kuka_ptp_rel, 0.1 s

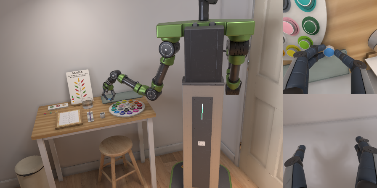R joints 0 15 138 0 -110 0, 618 -221 1156, 99 0 -13, 13 0 99, 126, tips 0 -75 146, 12 74 147, -12 74 147. L joints 75 16 100 -10 -72 -160, 213 756 863, 8 7 -99, -8 99 7, 21, tips 0 19 145, 12 -19 146, -12 -20 147. Torso joints 576. Base. Camera -1658 30 1746, 89 21 -40, 20 -98 -7

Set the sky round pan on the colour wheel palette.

L: PTP_REL {A1 1.74, A2 -2.43, A3 3.16, A4 -0.33, A5 -0.53, A6 0.07}
L: GRIP(6.7)
